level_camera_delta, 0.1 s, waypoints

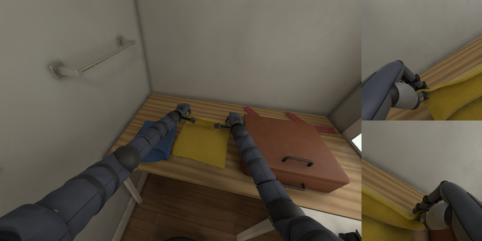R 287 568 593, 4 85 52, 26 -51 82, 0, tips 13 40 125, 24 47 125, 6 50 126, -10 43 56, -22 42 51. L 51 571 671, 28 85 45, -26 51 -82, 0, tips 16 -41 124, 22 -51 126, 5 -48 125, -12 -47 122, -28 -49 109. Base. Head 6 43. Camera 1464, 0 68 73, 100 0 0

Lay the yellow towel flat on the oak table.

R497521487504504495500t508545473i491480488m497476484r500500500l501499501 L498520488505500501500t506458473i496527485m500512493r500499499l500499500 B500500500 E500503
